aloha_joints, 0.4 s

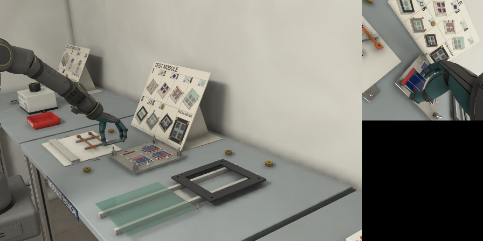R joints -37 19 -8 110 -45 26 60, 493 187 72, 0 -13 -99, 100 8 -1, 49, tips 13 9 105, 18 70 106, 3 70 105. Torso joints 525. Base. Camera 84 -1159 565, 43 85 -30, 88 -47 -8
[-0.642, 0.337, -0.133, 1.927, -0.790, 0.455, 1.052, 0.60, 0.013, 0.009, 0.105, 0.018, 0.070, 0.106, 0.003, 0.070, 0.105, 0.525, 0.000, 0.000, 0.000]

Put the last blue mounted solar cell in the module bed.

[-0.545, 0.503, -0.157, 1.782, -0.778, 0.391, 0.934, 0.42, 0.014, 0.015, 0.105, 0.018, 0.065, 0.105, 0.004, 0.069, 0.105, 0.525, 0.000, 0.000, 0.000]
